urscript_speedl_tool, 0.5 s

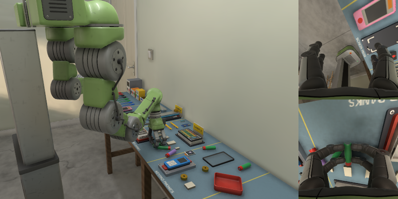R 42 574 975, 7 98 -18, -38 19 91, 12, tips 18 -15 131, 18 14 131, -18 14 130, -18 -15 131. L -298 451 1384, 0 100 0, 100 0 -7, 126, tips 18 74 147, 18 -74 147, -18 -74 147, -18 74 147. Base. Camera 580, 0 32 95, 100 0 0

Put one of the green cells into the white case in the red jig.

speedl(in_tool([0.019, 0.039, -0.091, -0.08, -0.02, -0.02]), a=5) # right
rq_move(255) # right
set_thumb([0.000, 0.004, -0.004]) # right
set_index([0.000, -0.006, -0.004]) # right
set_middle([0.000, -0.006, -0.004]) # right
set_ring([0.000, 0.006, -0.004]) # right
speedl(in_tool([0.000, 0.000, 0.000, 0.00, 0.00, 0.00]), a=5) # left
rq_move(0) # left
set_thumb([0.000, 0.000, 0.000]) # left
set_index([0.000, 0.000, 0.000]) # left
set_middle([0.000, 0.000, 0.000]) # left
set_ring([0.000, 0.000, 0.000]) # left
set_base([0.000, 0.000, 0.000])
